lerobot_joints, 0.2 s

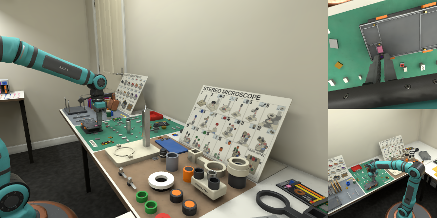R joints 26 -11 124 0 66 17, 474 -200 831, 0 0 -100, 68 73 0, 9. Base. Camera -507 -795 1182, 94 22 -24, 23 -97 0
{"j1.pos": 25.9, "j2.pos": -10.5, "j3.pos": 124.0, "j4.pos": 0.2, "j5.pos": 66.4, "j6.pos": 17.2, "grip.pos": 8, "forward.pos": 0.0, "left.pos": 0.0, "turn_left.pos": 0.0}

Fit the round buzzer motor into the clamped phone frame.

{"j1.pos": 25.8, "j2.pos": -10.4, "j3.pos": 124.4, "j4.pos": 0.2, "j5.pos": 65.9, "j6.pos": 17.2, "grip.pos": 6, "forward.pos": 0.0, "left.pos": -0.3, "turn_left.pos": 0.0}
